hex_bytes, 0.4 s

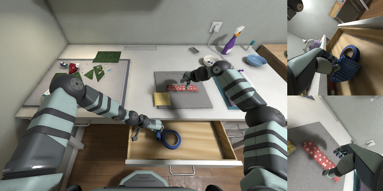R 259 542 517, -1 100 4, 0 -4 100, 61, tips 13 2 105, 18 76 106, 3 76 105, -11 76 102. L 79 658 258, 25 97 6, -97 25 2, 0, tips 14 -36 103, 18 -48 105, 4 -46 105, -11 -42 102. Base. Head 0 52. Camera 754, 0 79 61, 100 0 0

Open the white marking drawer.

7FD81D8298008008003CC8008008008008008008008008008008008008028407FA800800800FEF800800800800800800800800800800800800800800800800800
